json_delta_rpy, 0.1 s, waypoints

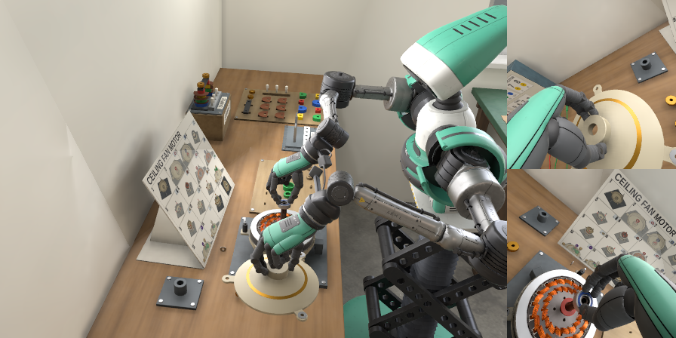R 463 185 171, 0 1 -100, 100 1 0, 15, tips 15 31 124, 24 62 125, 6 62 124, -10 40 66, -21 39 60. L 465 503 221, 0 1 -100, -97 -24 0, 39, tips 15 -20 125, 24 -73 126, 7 -74 125, -10 -43 56, -22 -42 51. Base. Camera 456 1283 926, 7 -85 -52, -99 -10 3

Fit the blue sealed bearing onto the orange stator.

{"right": {"position": {"x": -0.5, "y": -0.6, "z": -10.5}, "rotation": {"roll": -0.5, "pitch": 0.3, "yaw": 0.1}, "grip": 0.14, "thumb": {"thumb_x": 0.4, "thumb_y": 1.1, "thumb_z": -0.5}, "index": {"index_x": -0.4, "index_y": -0.7, "index_z": -0.3}, "middle": {"middle_x": 0.0, "middle_y": 0.2, "middle_z": 0.4}, "ring": {"ring_x": 0.5, "ring_y": 0.2, "ring_z": -0.7}, "little": {"little_x": 0.4, "little_y": 0.0, "little_z": 0.2}}, "left": {"position": {"x": 0.8, "y": 0.1, "z": 0.8}, "grip": 0.24, "thumb": {"thumb_x": 1.0, "thumb_y": -21.0, "thumb_z": -5.0}, "index": {"index_x": -1.1, "index_y": 12.0, "index_z": -3.1}, "middle": {"middle_x": -0.1, "middle_y": 11.4, "middle_z": -3.4}, "ring": {"ring_x": -0.1, "ring_y": -0.3, "ring_z": -0.1}, "little": {"little_x": 0.4, "little_y": 0.0, "little_z": -0.1}}, "base": {"forward": 0.0, "left": 0.2, "turn_left": 0.0}}
